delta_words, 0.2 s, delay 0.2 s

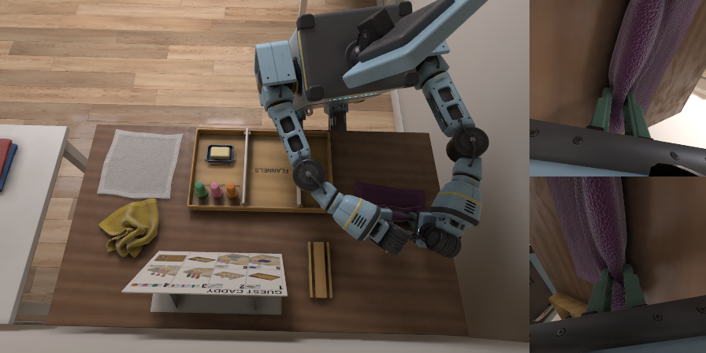R 391 1130 335, 1 81 58, -1 58 -81, 17. L 532 1131 324, 1 81 59, 2 -59 81, 17. Base. Camera 1157, 1 92 39, 100 -1 0

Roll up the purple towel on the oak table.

R left 1 down 5 away 2 tipaway 0 close 2 L right 1 down 3 away 2 tipaway 0 close 3 B500500500
